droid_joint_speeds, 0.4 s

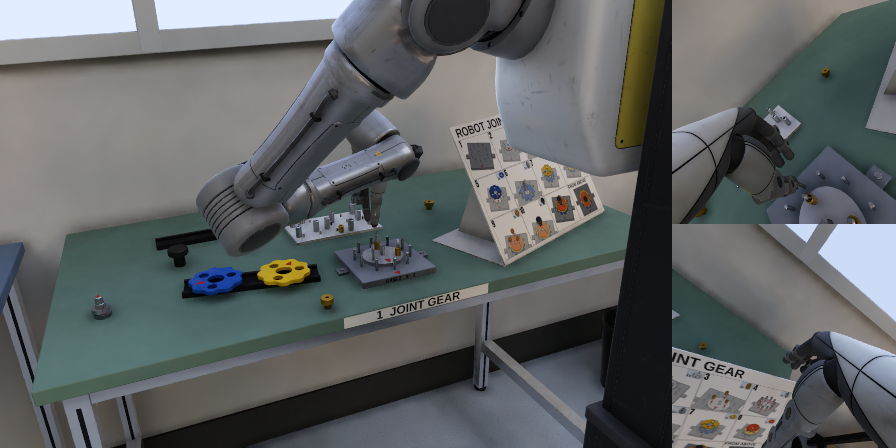R joints 47 89 -38 114 -108 66 -137, 560 -359 353, 0 0 -100, 100 0 0, 104, tips 9 -10 133, 25 112 135, 7 113 135, -11 113 131. L joints 28 38 -58 116 12 -74 59, 562 113 84, 0 -1 -100, -97 23 0, 20, tips 16 -32 134, 26 -69 135, 7 -69 136, -11 -43 71. Torso joints 881. Base. Camera -458 552 514, 88 -30 -37, -35 -94 -5

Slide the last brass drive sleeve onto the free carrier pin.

[0.00, 0.00, 0.00, 0.00, 0.00, 0.00, 0.00, 0.00, 0.000, 0.000, 0.000, 0.000, 0.000, 0.000, 0.000, 0.000, 0.000, 0.000, 0.000, 0.000, 0.27, -0.47, 0.24, -0.89, -0.18, -0.40, 0.65, 0.81, 0.000, 0.000, 0.000, 0.000, 0.000, 0.000, 0.000, 0.000, 0.000, 0.000, 0.000, 0.000, 0.002, 0.000, 0.000, 0.000]
